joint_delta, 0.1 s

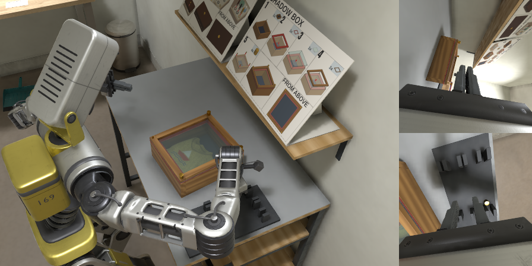R joints 107 58 -114 110 -90 74 -120, 443 -265 920, 12 -1 -99, -16 -99 -1, 30. L joints -27 46 34 101 -43 65 7, 381 371 964, 64 -77 -3, 2 -3 100, 4. Torso joints 388. Base. Camera -44 -795 1945, 39 58 -72, 83 -55 0

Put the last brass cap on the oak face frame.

R486550487517502505466500 L500500500500500500500503 B500500500
